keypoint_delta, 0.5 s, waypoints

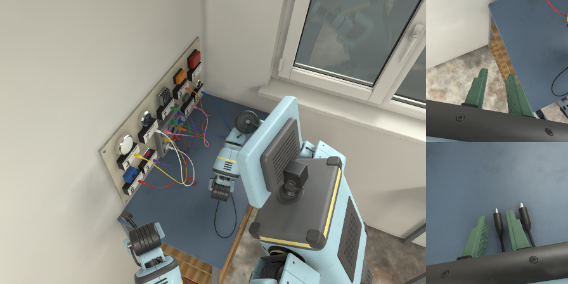R 60 1255 773, 7 70 71, 100 0 -10, 28. L -214 968 372, -22 91 35, 86 0 51, 28. Base. Camera 1279, 1 78 63, 100 -1 0

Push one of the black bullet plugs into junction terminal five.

R500509500500500501500500501 L500500500 B500500500
